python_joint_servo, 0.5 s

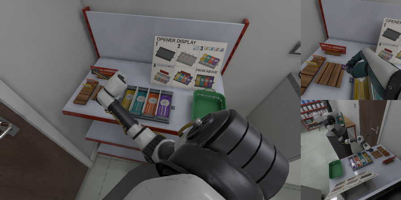R joints 18 3 91 -27 -65 78, 581 -326 983, 52 12 -84, 39 -92 11, 0, tips 15 38 124, 24 50 126, 7 52 126, -10 42 56, -22 42 51. Torso joints 446. Base. Head -46 51. Camera 44 -60 1543, 43 -45 -78, -72 -69 0
arm.servo_j([0.311, 0.059, 1.581, -0.475, -1.128, 1.368])
arm.gripper.move(0.000)
arm.move_thumb(0.015, 0.038, 0.124)
arm.move_index(0.024, 0.050, 0.126)
arm.move_middle(0.007, 0.052, 0.126)
arm.move_ring(-0.010, 0.042, 0.056)
arm.move_little(-0.022, 0.042, 0.051)
torso.move(0.446)
base.move(0.000, 0.000, 0.000)
head.move(-0.809, 0.891)

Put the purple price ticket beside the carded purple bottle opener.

arm.servo_j([0.322, 0.062, 1.557, -0.473, -1.119, 1.372])
arm.gripper.move(0.001)
arm.move_thumb(0.017, 0.053, 0.119)
arm.move_index(0.022, 0.043, 0.123)
arm.move_middle(0.006, 0.045, 0.122)
arm.move_ring(-0.011, 0.043, 0.056)
arm.move_little(-0.021, 0.041, 0.052)
base.move(-0.025, 0.008, -0.095)
